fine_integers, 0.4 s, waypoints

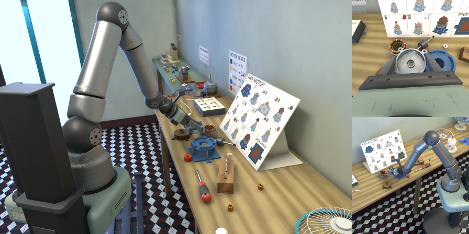R 504 -230 101, 45 -62 -64, -82 -58 -1, 78. Base. Camera -613 -518 610, 88 29 -38, 29 -95 -7
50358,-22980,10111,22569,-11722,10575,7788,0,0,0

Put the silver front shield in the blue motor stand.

44110,-27687,10060,22961,-11191,10712,7194,27,9,1
